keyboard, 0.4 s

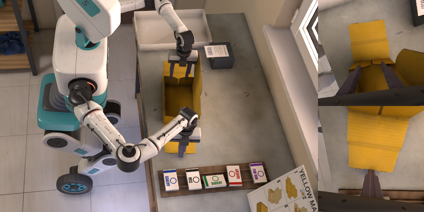R 215 1600 814, 1 99 -14, 100 -1 -1, 0. L 209 1535 1199, 0 100 0, 100 1 1, 63. Base. Camera 1613, 6 83 55, 100 -7 0

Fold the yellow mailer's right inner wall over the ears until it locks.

R> r15 w3 L> x3
